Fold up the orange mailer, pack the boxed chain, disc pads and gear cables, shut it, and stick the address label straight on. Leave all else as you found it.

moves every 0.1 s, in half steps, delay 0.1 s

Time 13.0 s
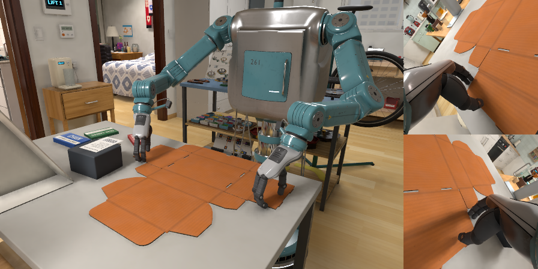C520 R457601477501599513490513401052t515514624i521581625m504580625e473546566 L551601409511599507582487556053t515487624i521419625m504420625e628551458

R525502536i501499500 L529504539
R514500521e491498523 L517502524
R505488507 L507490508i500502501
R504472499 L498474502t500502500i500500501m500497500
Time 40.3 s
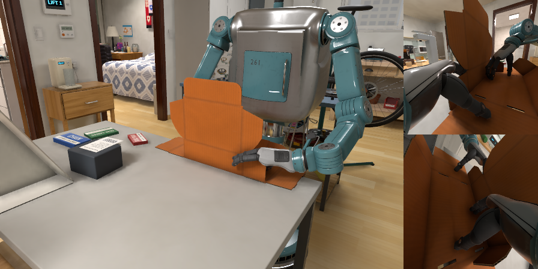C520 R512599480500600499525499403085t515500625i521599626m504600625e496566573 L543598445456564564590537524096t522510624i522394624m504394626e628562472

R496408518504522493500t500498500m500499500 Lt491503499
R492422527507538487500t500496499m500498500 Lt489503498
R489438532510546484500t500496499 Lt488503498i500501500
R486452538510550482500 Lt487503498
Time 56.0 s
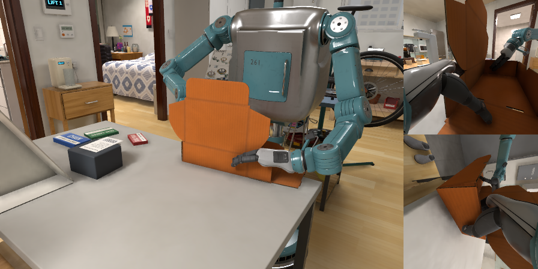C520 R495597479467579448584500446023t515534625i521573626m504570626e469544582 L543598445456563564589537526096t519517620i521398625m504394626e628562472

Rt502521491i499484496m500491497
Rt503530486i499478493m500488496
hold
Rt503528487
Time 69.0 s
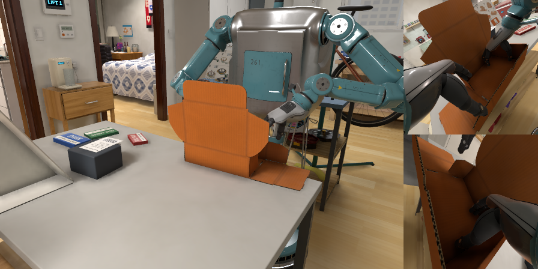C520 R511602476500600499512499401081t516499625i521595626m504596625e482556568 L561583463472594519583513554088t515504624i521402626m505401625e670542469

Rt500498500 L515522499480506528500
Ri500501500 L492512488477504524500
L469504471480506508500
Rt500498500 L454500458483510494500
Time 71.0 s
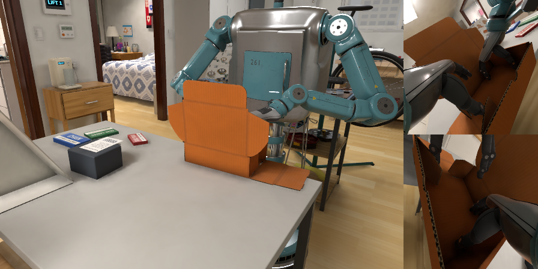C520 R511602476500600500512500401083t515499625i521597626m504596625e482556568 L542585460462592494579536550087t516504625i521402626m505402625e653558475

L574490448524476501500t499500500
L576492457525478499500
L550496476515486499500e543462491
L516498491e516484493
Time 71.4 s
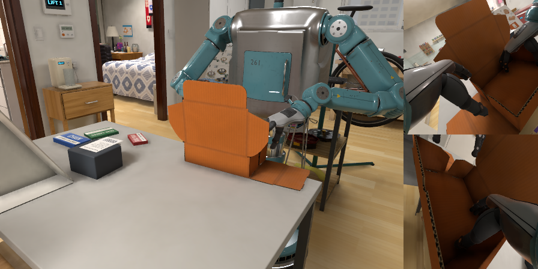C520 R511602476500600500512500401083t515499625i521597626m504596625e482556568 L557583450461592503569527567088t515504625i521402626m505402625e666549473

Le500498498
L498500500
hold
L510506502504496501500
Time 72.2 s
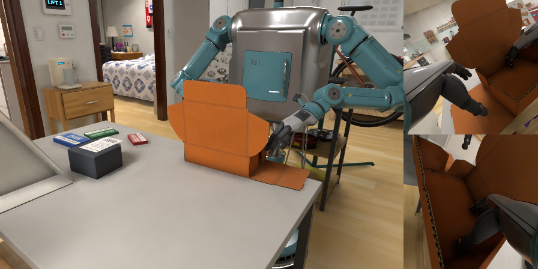C520 R511602476500600500512500401083t515499625i521597626m504596625e482556568 L566586451458590509559520578088t515504625i521402626m505402625e675545479

L569526514527472508500
L569528514525472505500
L569528512525474505500
L569526514527474506500
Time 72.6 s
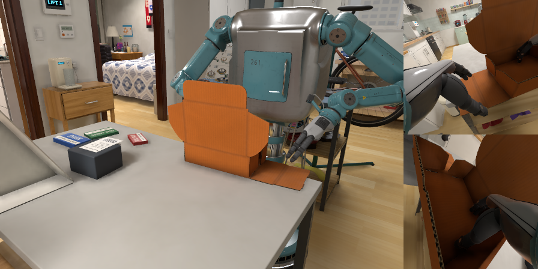C520 R511602476500600500512500401083t515499625i521597626m504596625e482556568 L581591454450585517541506591088t515504625i521402626m505402625e685539490

L569526514527472506500
L565530513525472505500
L554538513521474506500
L539550510517476508500
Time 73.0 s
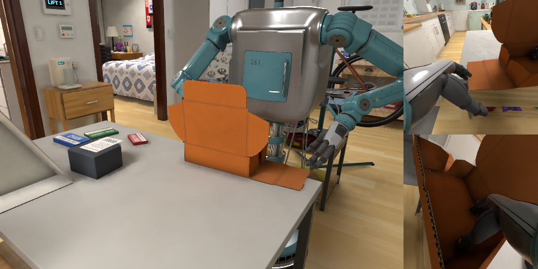C520 R511602476500600500512500401083t515499625i521597626m504596625e482556568 L595597458443579522523489597088t515504625i521402626m505402625e692534500

L512570509510480510500
L483572511502484511500
L457548520499492506500
L450508524
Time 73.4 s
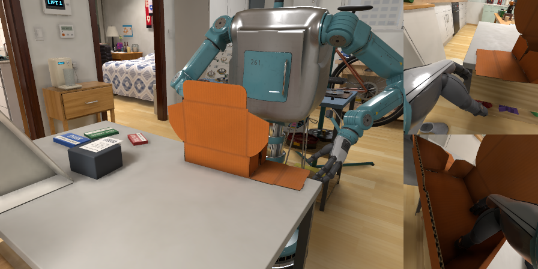C520 R511602476500600500512500401083t515499625i521597626m504596625e482556568 L595610460434573519510484598088t515504625i521402626m505402625e685545512

L462464515500506498500
L475432503498512498500
L473418501496518499500e522468441
L463420502493520503500e514476442
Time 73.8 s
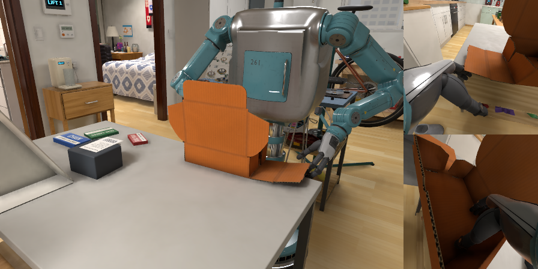C520 R511602476500600500512500401083t515499625i521597626m504596625e482556568 L588601463436573521515485598088t515504625i521402625m505402625e686544507

L449430502488518508500e496498460
L441446498480512510500e478526489
L438468491471502510500
L439488487467494510500
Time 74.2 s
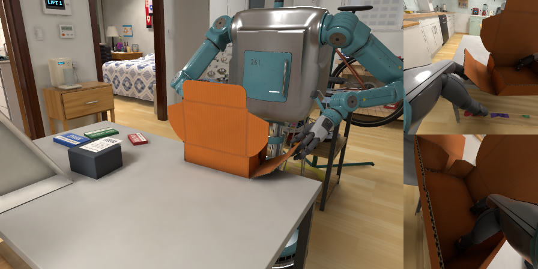C520 R511602476500600500512500401083t515499625i521597626m504596625e482556568 L577588463434573519526498597088t515504625i521402626m505402625e682549505

L442496494468486508500
L452498504471482502500
L462500517476476497500i501499500
L469504522479472492500e405530621
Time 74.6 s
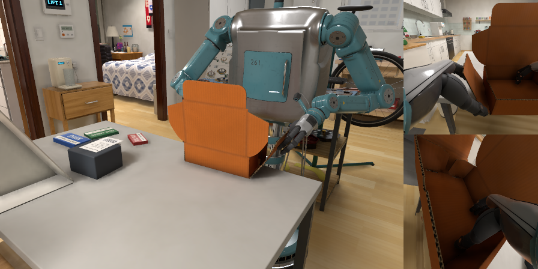C520 R511602476500600500512500401083t515499625i521597626m504596625e482556568 L566586461431572496515520597088t515504625i521402626m505402625e665562525

L471504521480472488500e411516604
L469502512485480485500i501501500e433514549
L468496497493498476500e471524461
L469494490498512471500e494530403
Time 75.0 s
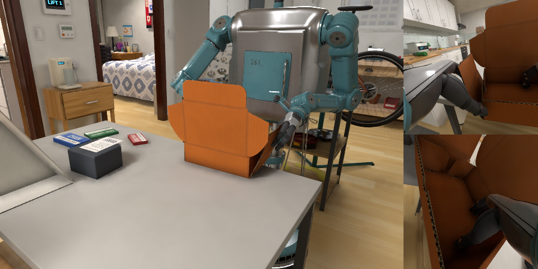C520 R511602476500600500512500401083t516499625i521597626m504597625e483556568 L560587464440576475501532595088t515504625i521401625m505402625e651566535

L472496496492518470500i501501500e496522409
L478498506489516475500t501499500e492514449
L487500505493508486500e492506480
Lt502498500
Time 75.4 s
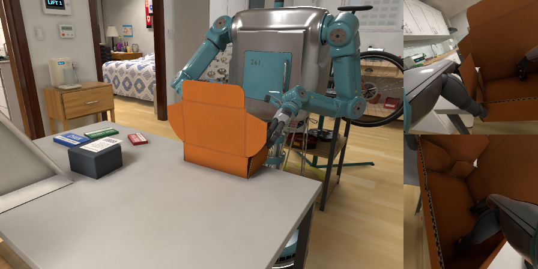C520 R511602476500600500512500401084t515498625i521597626m503597625e482556568 L556586464453585476517535592089t514505624i521402625m505402625e650570523

hold
hold
L491502502498516498500t502497501
L483502505497532495500
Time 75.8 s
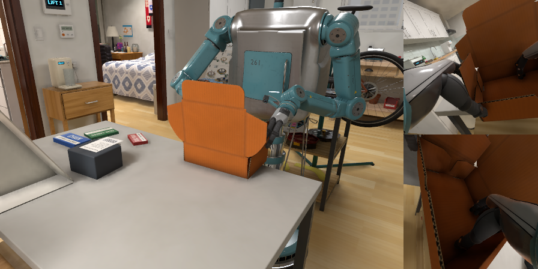C520 R511602476500600500512500401084t515499625i521597626m503597625e482556568 L555586464454586477522536591089t514505624i522402625m505402625e651569521

L479504504495538493500t502497501i500501500
L477504503496536491500i501501501
L478506506497532483500t501499500
L478508508497526475500t500501500
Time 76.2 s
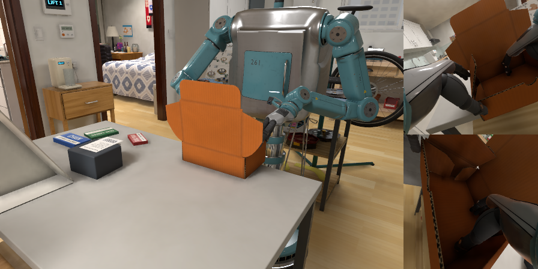C520 R510602476500600499512499401087t513495624i521597626m503597625e482556568 L552586464456588485545537581087t516503625i518400625m505402625e655568506

L481512504504518472500t499502500
L485516503512512474500i504504501
L487514505508514479500i504503500m500501500
L486516507503520484500i502503500
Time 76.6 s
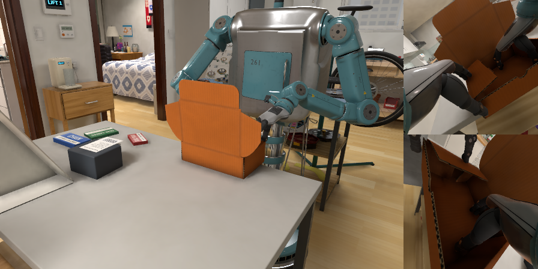C520 R510602476500600499512499401087t513495624i521597626m503597625e482556568 L550587465469595489558528577088t515505625i522403626m503400624e649569498

L486520507510518480500i501501500
L487524503518512473500m502504502e459498453
R501514504 L489530502523506468500i498498500m503506503
L491540504526506465500
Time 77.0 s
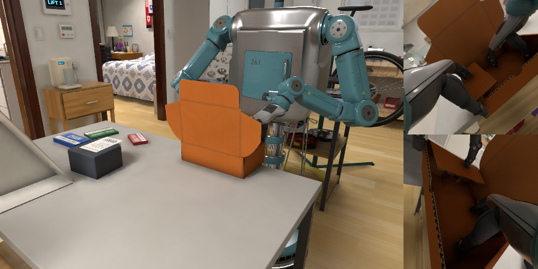C520 R510602476499600499512499401086t513496625i521597626m503598625e482556568 L548586465481598495566517573089t515505625i523403626m502400622e641569490

L492548507528506463500m504505505
R497504495500500500500t503501500 L496504497500500502500t500499500i499499500
L497504495500500502500m505505506
L495506495507502495500m504503504
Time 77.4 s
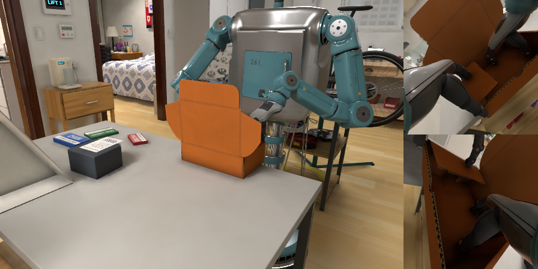C520 R510602476499600499512499401086t514496624i521597626m504597625e482556568 L547585464485599493567515573090t515507624i521402626m505403627e638569488

L496508499m502502502
R500504502 Lt500496500m502501501
L500512502507502497500t500498500m501497499
R500510502 L497518505505508507500m499499498
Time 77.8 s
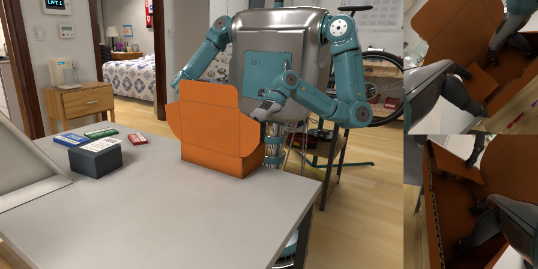C520 R510602476499600499512499401086t514496624i521597626m504598625e482556568 L547585464487599495567513573090t516507624i521401626m505402627e637569487

R500516502 L496526511505516517500t500495501m499495498
R500518502t501501500 L494532509508516512500t500489502i500504501m499499500
L493534505513508497500t500485502i500508501m500503501
L490538500519502479500t500488502i500506501m501504502
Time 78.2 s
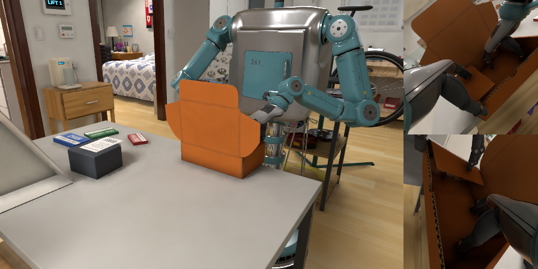C520 R510602476499600499512499401087t514495624i521597626m503597625e483556568 L546587466478598497572518567087t515503625i521406626m503396624e643568488

L490546498523500468500t500490501
L492550498524500462500t501492501i500499500
L493530496519500465500
R499518504t501502501 L498518502514500464500m499503500
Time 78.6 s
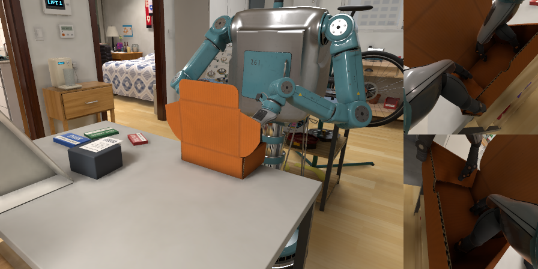C520 R510602476499600499512499401087t514495624i521597626m504596625e483556568 L545593466500600509573494568080t515498625i521408627m505399626e632568484

R499518504 L498518502510500463500t500499500i500498499m499502500
L500516500509496467500t500501500m499501500
L502514498507492475500i500497499
L502510498503492484500t500501500m499500500
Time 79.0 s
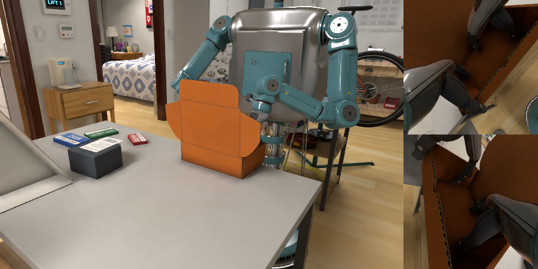C520 R510602475499600499512499401087t514494624i521597626m504596625e483556568 L546596467522596515568474568083t515500625i521405626m505399626e621567481

L500504498502496492500
Li500499500
Lt501500500
L500504498500500500500i500499500m499500500
L512504502492514500500
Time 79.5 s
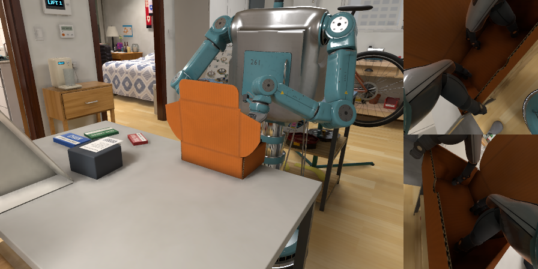C520 R510602475499600499512499401087t514494624i521597626m504596625e483556568 L546596467525596516566472569085t515501625i521403626m505399625e619567481

L523504509484530501500
L525504505483540503500
L523506497487546505500t500498500i500501500m499502500
L517508489490546508500t500493501i500504501m499504501
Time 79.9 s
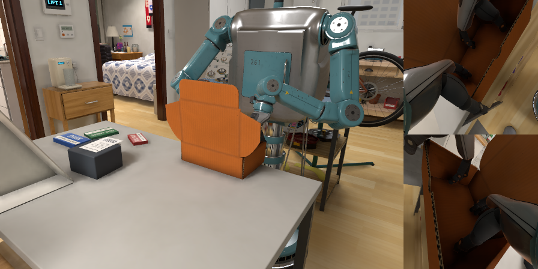C520 R510602475499600499512499401087t514494624i521597626m504596625e483556568 L550597467524597500581480555086t516501625i521403626m505397625e629566478

L512508484490544508500t500486501i500509502m499507501
L506508481490542510500t500478500i500514501m500510500
L502508480490542510500t501470497i500519500m500512500
L498506479490536508500t501477497m500510500
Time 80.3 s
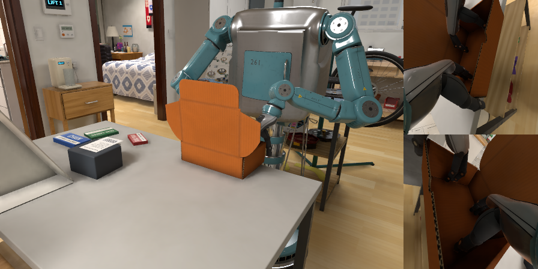C520 R510602475499600499512499401087t514494624i521597626m504596625e483556568 L552598464515598486596489527060t516484626i521416627m505404626e640561473

L493504476491530506500t500485496i500512497m500513499
L487504475491526506500t500501500i500501500m500503500
L487504475491524506500t500500502i500503500m500505500
L486502477491524504500t500501502i500501500m499501500
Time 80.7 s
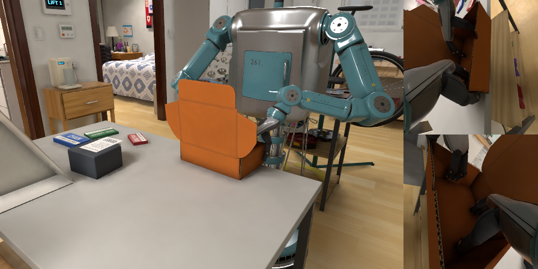C520 R510602475499600499511499401087t515495624i521597626m503598625e483556568 L550599459506597476600495505039t516472624i521425626m505412625e643558469

L488502477491524504500t500497501i499504499m500504500
L488502477489524506500t500498500i499502500m500502500
L488502479487524505500t500496500i499505500m500504500
L488502479487524505500t500503500i499500500m500497500
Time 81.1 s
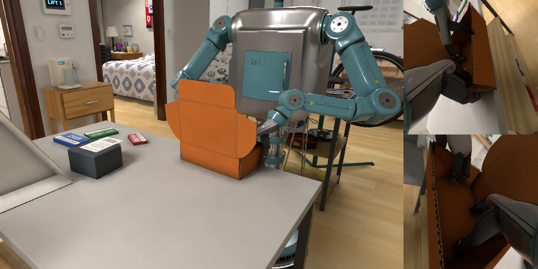C520 R510602475499600499511499401087t515495624i521597626m503598625e483556568 L548599455497595468599499488036t516471625i521426626m505415626e644555466

L488502479485524503500t500496500i500507499m500505500
L488502479485524503500t500502500i500502499m500499500
L486502479485524505500t500496500i500507499m500506500
L486500477483524505500t500499500i499504499m500503500
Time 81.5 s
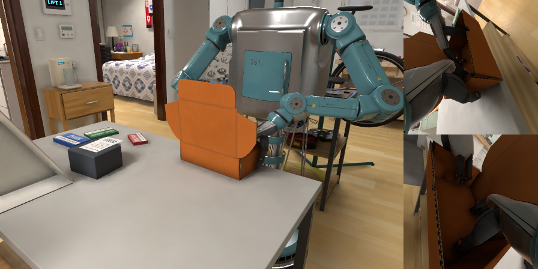C520 R510602475499600499511499401087t515495624i521597626m503598625e483556568 L545599452488591460595499470033t516470625i521428626m505417626e644552462

L488502481483524505500t500496500i499508499m500507500
L486502481485522505500m500506500
L486504481484522507500t500496499i499511498m500508500
L486504481484522507500t500496499i500510498m500507500
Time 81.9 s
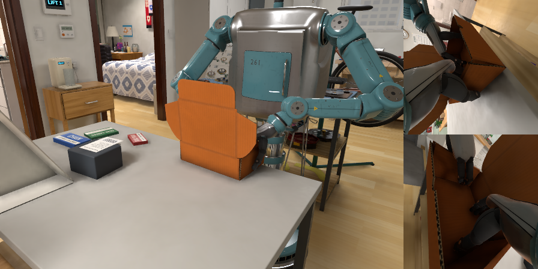C520 R510602475499600499511499401087t515495624i521597626m503598625e483556568 L541599448477585453589499454025t516467625i521431625m505425626e644549459

L488504481484520507500t499497499i500504499m499502500
L492502482489514504500t499497499i501500500m499505500
L499502485i500499500m500506500
L502502490t499498499
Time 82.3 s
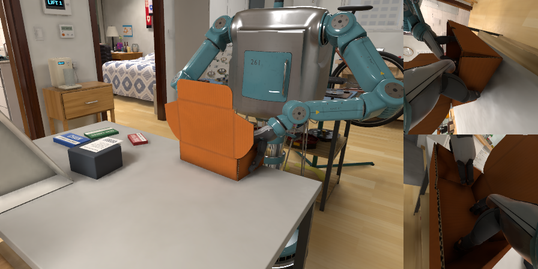C520 R510602475499600499511499401087t515496624i521597626m503598625e483556568 L539599446468580449583498444021t516467625i521431625m504431626e644547457

Lt499497499i500503500m500502499
Lt500487496i500510498m500505498
Lt502477491i499517495m500509496
Lt503470486i499523492m500513495
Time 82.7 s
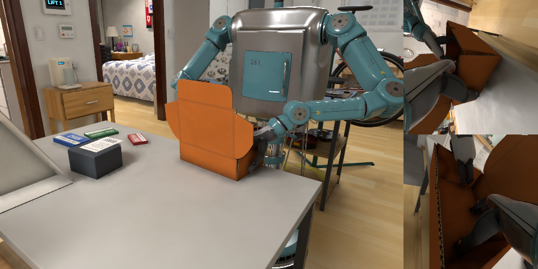C520 R510602475499600499511499401087t515496624i521597626m503598625e483556568 L539599445467580449582498443018t516464624i522431626m504431626e644547457

hold
Li499518494
Lt503477489i499513496
L496498501
